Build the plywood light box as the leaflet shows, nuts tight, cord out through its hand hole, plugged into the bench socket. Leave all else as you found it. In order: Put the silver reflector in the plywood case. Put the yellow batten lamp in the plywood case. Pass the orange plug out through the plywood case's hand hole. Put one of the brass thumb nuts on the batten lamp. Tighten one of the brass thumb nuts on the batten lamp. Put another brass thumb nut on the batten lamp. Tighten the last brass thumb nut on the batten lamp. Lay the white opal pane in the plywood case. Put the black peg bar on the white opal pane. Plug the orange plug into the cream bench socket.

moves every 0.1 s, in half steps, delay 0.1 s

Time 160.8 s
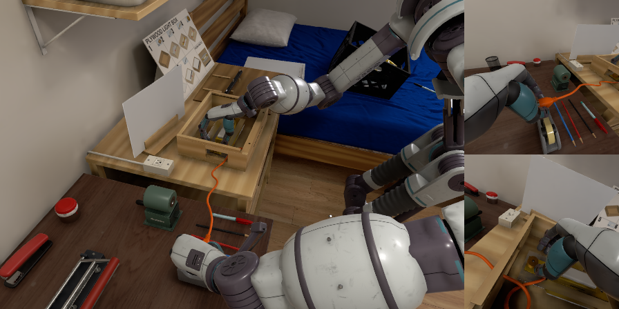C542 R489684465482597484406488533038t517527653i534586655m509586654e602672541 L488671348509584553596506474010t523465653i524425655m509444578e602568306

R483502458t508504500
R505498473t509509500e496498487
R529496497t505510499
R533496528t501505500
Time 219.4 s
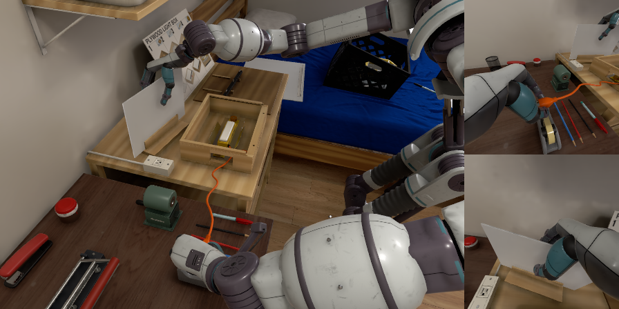C542 R439650482483593467411500546036t522530653i534587654m509586655e563624556 L488671348509584553597506474010t522465653i524425655m509444578e603568306

Rt500504500i500496500m500494500
Rt500504500i500496500m500494500
Ri500496500m500494500
Rt500503500i500496500m500494500
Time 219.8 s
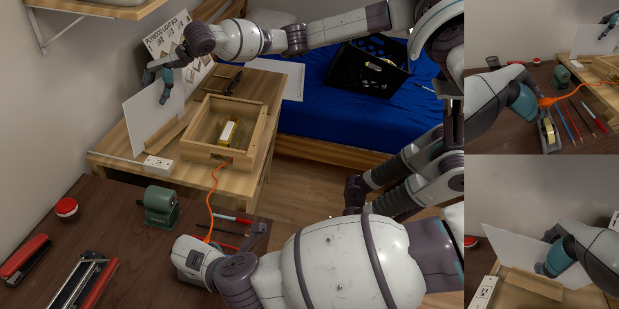C542 R439650482483593467411500546025t522535653i534582654m509578655e563624556 L488671348509584553597506474010t522465653i524425655m509444578e602568306

Rt500504500i500496500m500494500
Ri500496500m500494500
Rt500504500i500496500m500494500
Rt499504500i500496500m500494499
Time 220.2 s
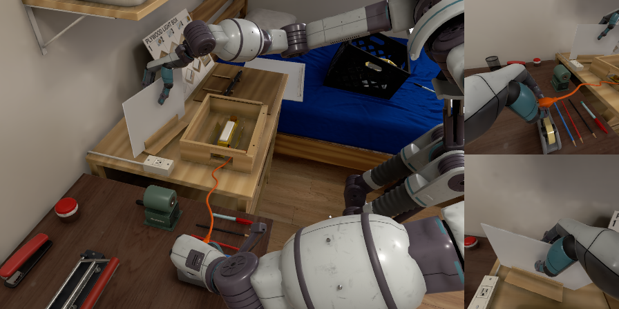C542 R439650482483593467411500546015t522539653i534577654m509571655e563624556 L488671348509584553597506474010t522465653i524425655m509444578e602568306

Rt499504500i500495500m500494499
Rt500504500i500495500m500495500
Rt500504500i500495500
Rt500505500i500495500
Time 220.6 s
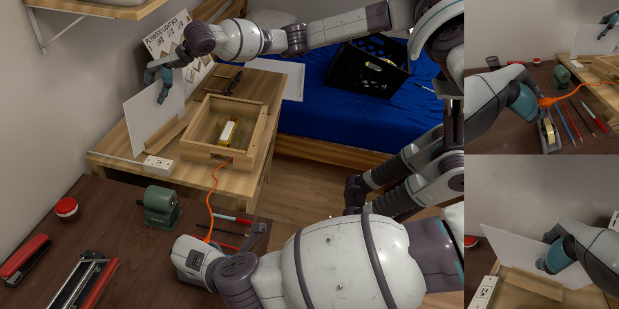C542 R439650482483593467411500546005t521543653i534571655m510565655e563624556 L488671348509584553597506474010t522465653i524425655m509444578e602568306

Rt500499500i500495500m499500500
Rt500499500i500495500
Rt501507498i499498499m499495498
Rt502521493i498493496m499490495
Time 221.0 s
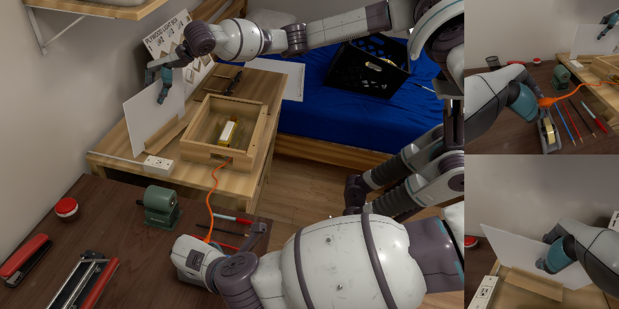C542 R439650482483593467411500546002t521543653i534566655m509565655e563624556 L488671348509584553597506474010t522465653i524425655m509444578e602568306

Rt504532487i497489494m499484491
R500496500t504533486i497487494m498483490
R500482500
R500464500e492480507
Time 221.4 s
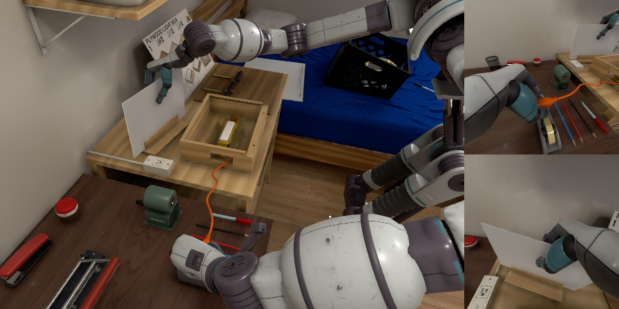C542 R439649482483593467411500546000t522547653i532565653m511565655e563624556 L488671348509584553597506474010t522465653i524425655m509444578e602568306

R502454501e490474506
R504454502m496482490e492478503
R505458498e494484504
R513466496501500503500e498492508
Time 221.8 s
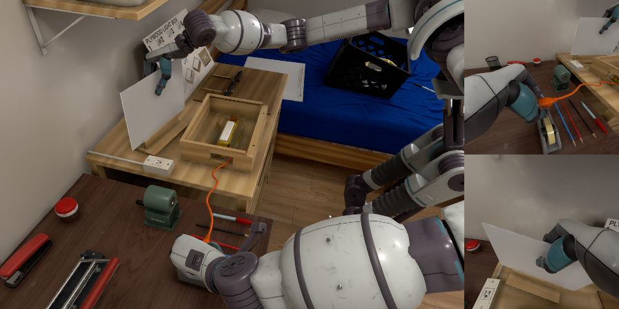C542 R439640482482593467411499546000t521547653i532565653m508564655e561619557 L488671348509584553597506474010t522465653i524425655m509444578e602568306

R535478489504500509500e511510519
R554486483508500515500e521522529
R566498480511500519500e526530529
R561496482509500518500e523526525
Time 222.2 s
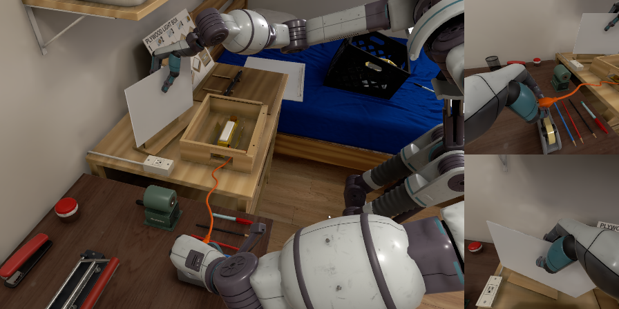C542 R449637479473592472412488545000t521547653i532566654m508564654e565623562 L488671348509584553597506474010t522465653i524425655m509444578e602568306

R540498487506500510500
R513500496
R498498499500500500500
hold
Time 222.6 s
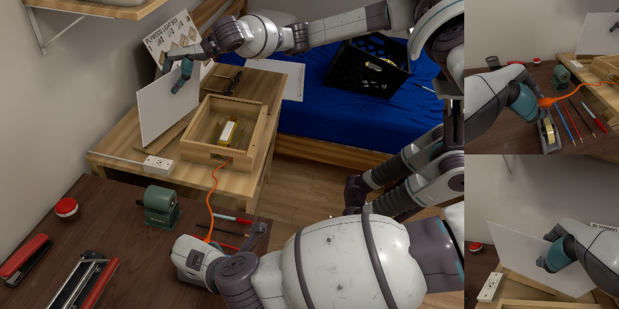C542 R454637478468591474413482545000t521547653i532566654m508564654e567625564 L488671348509584553597506474010t522465653i524425655m509444578e603568306

hold
Rt503531487m499484491
hold
hold
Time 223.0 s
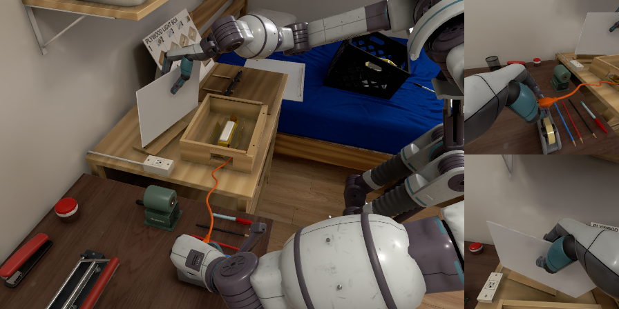C542 R454637478468591474412482545000t522547653i532566654m511564655e567626564 L488671348509584553597506474010t522465653i524425655m509444578e602568306

hold
hold
R522494496507496513500
R544490493513492527500
